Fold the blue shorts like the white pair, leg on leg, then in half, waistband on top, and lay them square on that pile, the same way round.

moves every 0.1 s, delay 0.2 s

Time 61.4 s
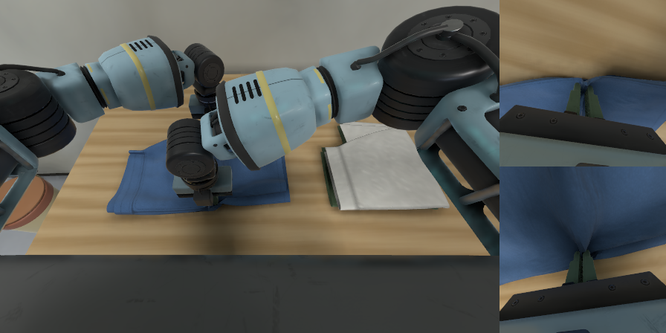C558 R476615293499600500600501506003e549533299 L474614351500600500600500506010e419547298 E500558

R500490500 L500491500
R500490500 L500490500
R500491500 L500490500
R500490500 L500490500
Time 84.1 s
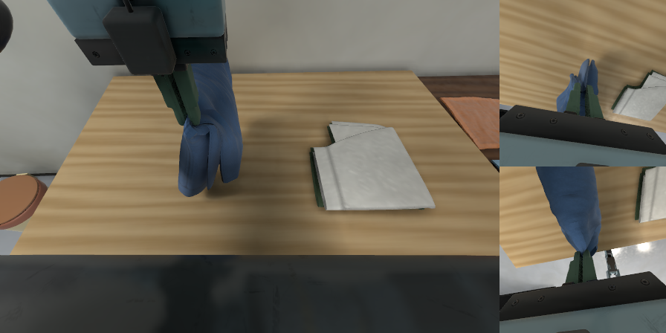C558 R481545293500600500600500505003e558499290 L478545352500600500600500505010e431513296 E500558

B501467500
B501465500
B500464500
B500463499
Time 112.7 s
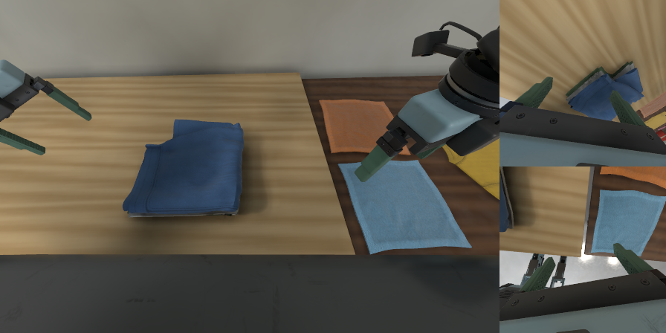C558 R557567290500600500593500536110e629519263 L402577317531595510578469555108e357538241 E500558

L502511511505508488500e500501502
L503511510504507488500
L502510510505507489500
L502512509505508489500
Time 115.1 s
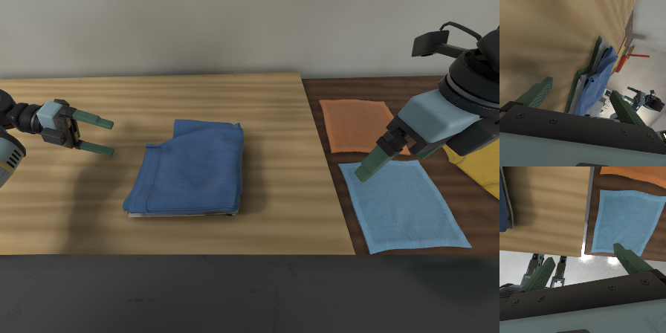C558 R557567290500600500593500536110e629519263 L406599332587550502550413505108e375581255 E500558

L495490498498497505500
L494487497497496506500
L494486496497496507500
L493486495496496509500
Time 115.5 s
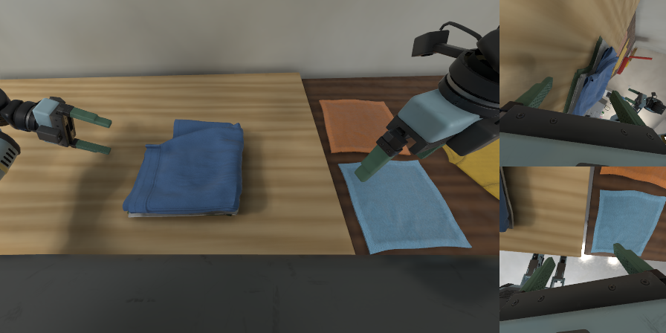C558 R557567290500600500593500536110e629519263 L405597331584553503553416507108e373579254 E500558

L492485494496495509500
L492484493496495510500
L493484492496495510500
L493485490495495510500
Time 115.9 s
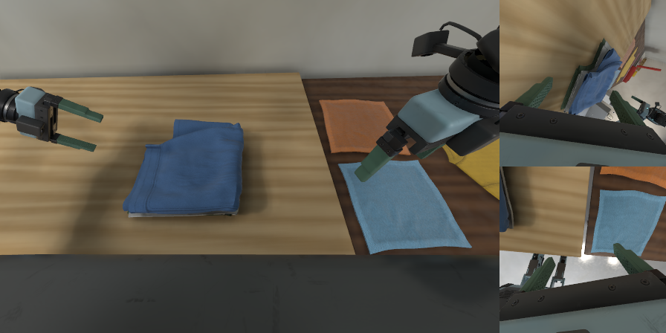C558 R557567290500600500593500536110e629519263 L402591329577564506563424516108e369574252 E500558

L493485489495495511500
L493485488496494511500
L493485487496494511500
L493487487495494511500
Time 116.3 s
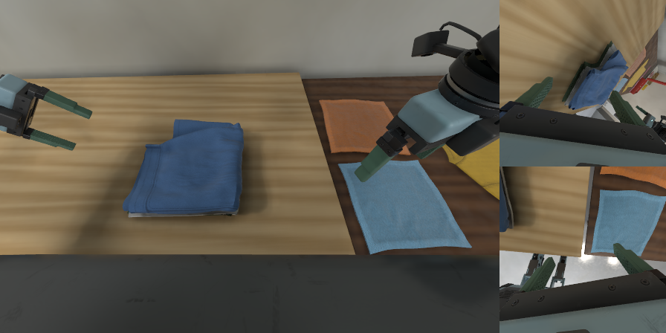C558 R557567290500600500593500536110e629519263 L399584325565576506572436526108e365568249 E500558

L494488486495494511500
L495489485495495511500
L495489485495495510500e493483493
L496491485496495510500e492479491
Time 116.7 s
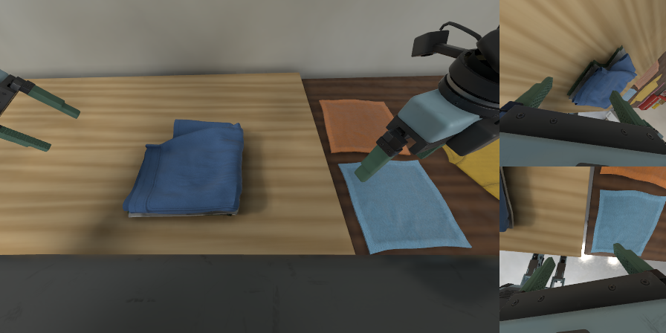C558 R557567290500600500593500536110e629519263 L396578319550586506579451537108e362562245 E500558

L497492485496496509500e494483493
L498493486496496508500
L498494487497496508500
L497495488498497507500
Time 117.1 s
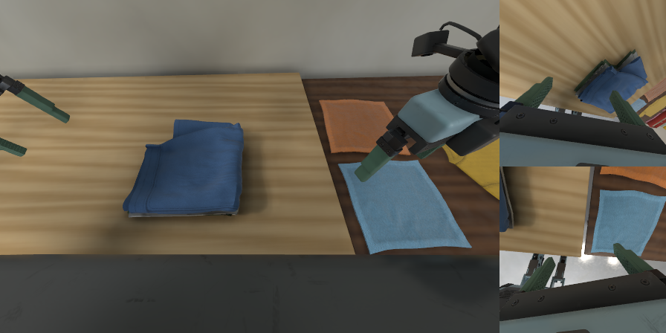C558 R557567290500600500593500536110e629519264 L395574312536593503582466546108e359555242 E500558

L498497490498497505500
L499498494e499495498
L500499498499500501500e499496499
hold
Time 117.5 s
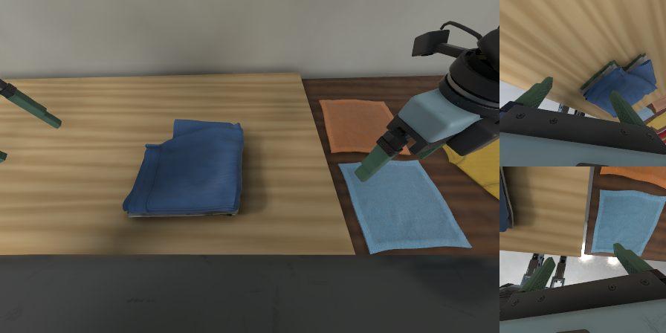C558 R557566290500600500593500536110e629519264 L394572307526596502582477552108e358552240 E500558

hold
hold
hold
hold
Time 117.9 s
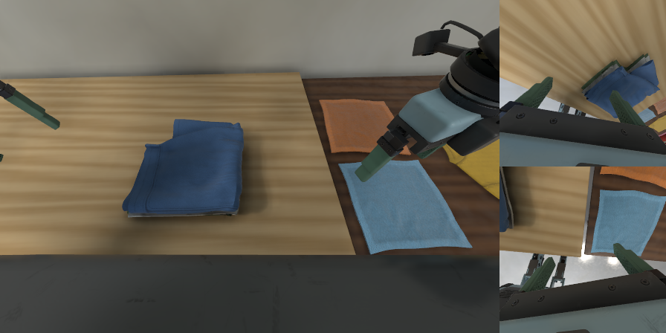C558 R557566290500600500593500536110e629519263 L394571306525597501582478552108e357550240 E500558

hold
hold
hold
hold
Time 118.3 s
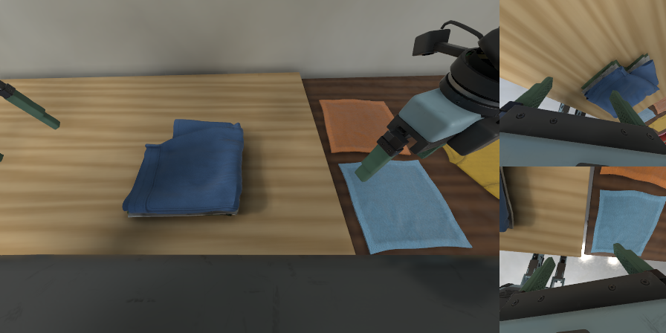C558 R557566290500600500593500536110e629519263 L394571306526597501582478552108e357551240 E500558

hold
hold
hold
hold
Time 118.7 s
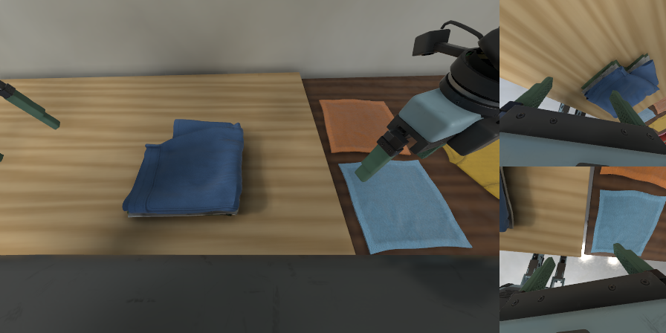C558 R557566290500600500593500536110e629519263 L394571306526597501582478552108e357551240 E500558

done
